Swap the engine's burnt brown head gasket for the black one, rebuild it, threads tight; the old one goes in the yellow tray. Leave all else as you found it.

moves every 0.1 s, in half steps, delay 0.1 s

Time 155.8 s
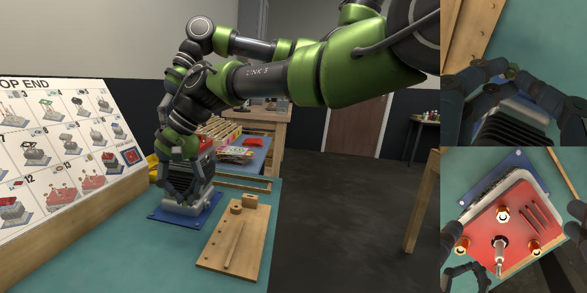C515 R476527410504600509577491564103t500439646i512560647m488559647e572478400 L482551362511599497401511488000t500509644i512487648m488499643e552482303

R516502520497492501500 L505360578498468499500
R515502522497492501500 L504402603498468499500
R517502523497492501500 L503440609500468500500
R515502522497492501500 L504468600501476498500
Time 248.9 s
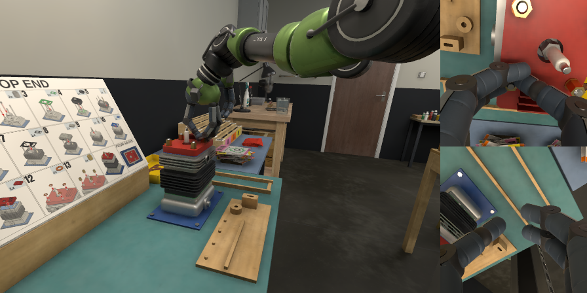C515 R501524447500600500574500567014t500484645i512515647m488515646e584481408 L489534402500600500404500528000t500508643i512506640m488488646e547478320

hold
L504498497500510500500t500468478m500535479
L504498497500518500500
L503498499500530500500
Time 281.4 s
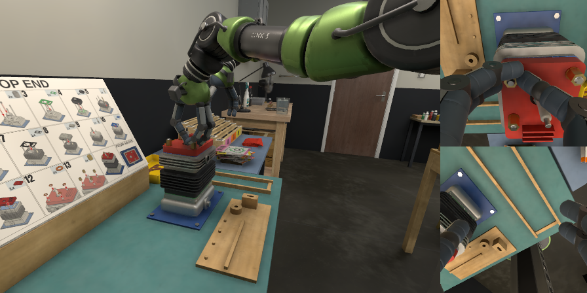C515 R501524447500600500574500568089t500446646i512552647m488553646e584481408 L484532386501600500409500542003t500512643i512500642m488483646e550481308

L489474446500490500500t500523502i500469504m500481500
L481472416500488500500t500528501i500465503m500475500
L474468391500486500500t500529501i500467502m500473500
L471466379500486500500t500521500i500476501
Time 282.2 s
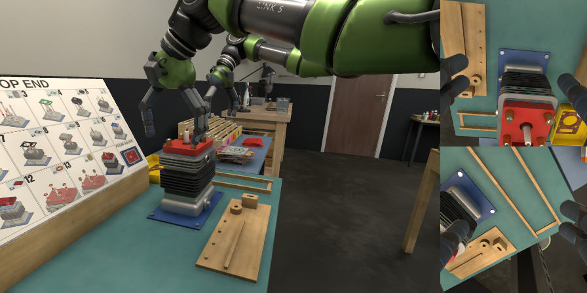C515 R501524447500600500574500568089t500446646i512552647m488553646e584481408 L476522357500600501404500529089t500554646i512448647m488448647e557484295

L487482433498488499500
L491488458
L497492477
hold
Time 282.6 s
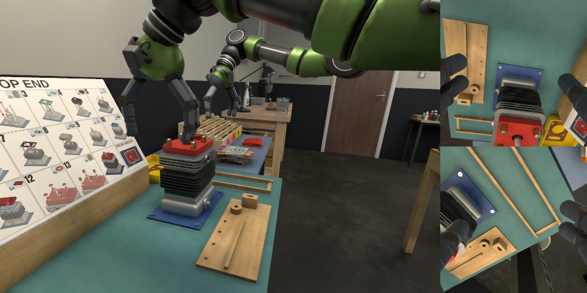C515 R501524447500600500574500568089t500446646i512552647m488553646e584481408 L474519347500600500403500523089t500554646i512448647m488447647e559484294

L502498497
hold
hold
hold
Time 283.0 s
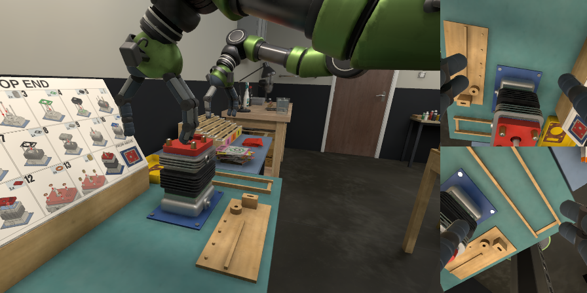C515 R501524447500600500574500568089t500446646i512552647m488553646e584481408 L473519347500600500403500523089t500554646i512448647m488447647e559484294

hold
hold
hold
hold
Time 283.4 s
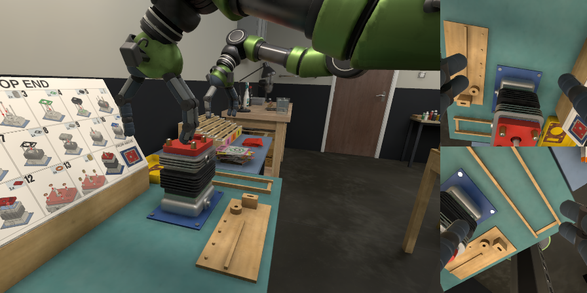C515 R501524447500600500574500568089t500446646i512552647m488553646e584481408 L473519347500600500403500523089t500554646i512448647m488447647e559484294

hold
hold
hold
hold
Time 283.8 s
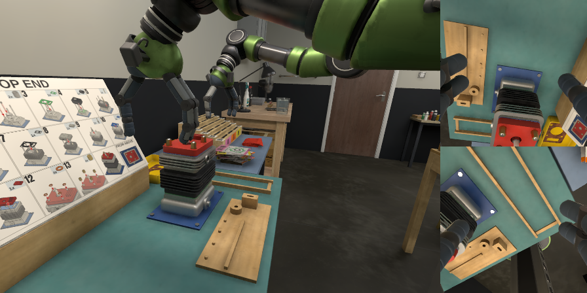C515 R501524447500600500574500568089t500446646i512552647m488553646e584481408 L473519347500600500403500523089t500554646i512448647m488447647e559484294

done
